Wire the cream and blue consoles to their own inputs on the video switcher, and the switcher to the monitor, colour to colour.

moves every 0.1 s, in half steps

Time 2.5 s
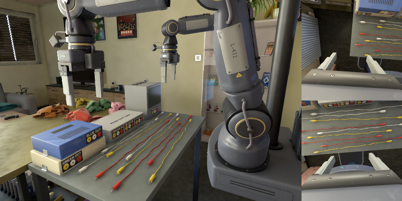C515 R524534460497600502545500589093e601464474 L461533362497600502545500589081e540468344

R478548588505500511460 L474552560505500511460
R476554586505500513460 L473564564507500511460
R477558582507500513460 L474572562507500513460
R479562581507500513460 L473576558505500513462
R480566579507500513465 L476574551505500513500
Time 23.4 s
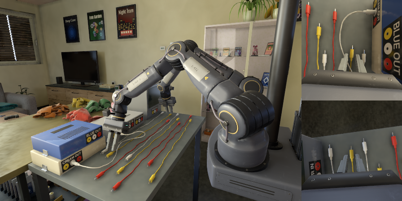C515 R534603551520591536587500451020e549499477 L458603421480591464413500550021e533504429

R506522507 L495522489
R507514504 L498512492
L499506496
hold
hold
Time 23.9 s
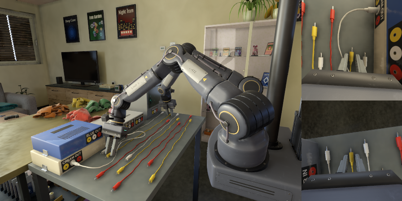C515 R535608553521591536587500450020e548502479 L457607419480591464413500550021e531507429

R500498498500500502479 L501498498500500500479
hold
hold
L502498500
hold
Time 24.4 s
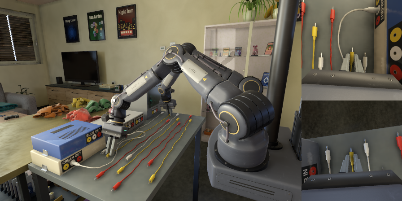C515 R535608553520591536587501450010e548502479 L457607419480591464413500550011e531506429

hold
hold
hold
R499484494500498500500 L502484501500502500500
R495466489500496500500 L506466509500506500500
R490438478500484500500 L513440519500516500500
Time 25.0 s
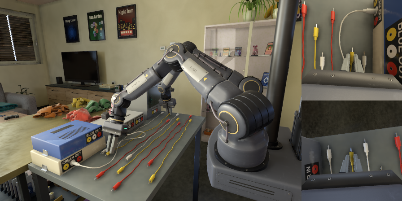C515 R534606552520591536587501451010e549499477 L457605420480591464414501551010e532504428

R484420469500472500500 L519420526500528500500
R479414458500466500500 L522414532502534500500
R475424450500464500500 L519424526500536500500
R466442438500464498500 L509444510500538500500
R459458428500464498500 L498460492500538500500
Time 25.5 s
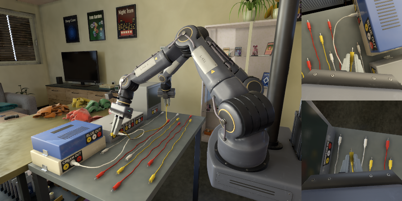C515 R528585541508591540598501480010e560483467 L462585427469591473434500575010e542489422

R458474420500464500500 L490474476500536500500
R457484418500462500500 L486484468500536500500
R456492414500462500500 L486492468500538500500
R456496414500462500500 L490496476500538502500
R457498418500464500500 L497498486500536502500
